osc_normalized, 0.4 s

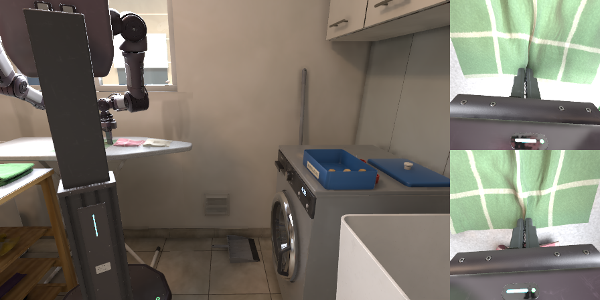R 478 -116 47, 0 0 -100, 88 -48 0, 2. L 590 101 45, 0 0 -100, -89 45 0, 2. Base. Camera -974 -40 407, 83 -47 -30, -49 -87 0

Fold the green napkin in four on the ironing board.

[-0.017, -0.006, 0.375, 0.010, -0.285, 0.039, 0.98, -0.006, 0.005, 0.380, -0.024, -0.252, -0.050, 0.98, 0.000, 0.000, 0.000]
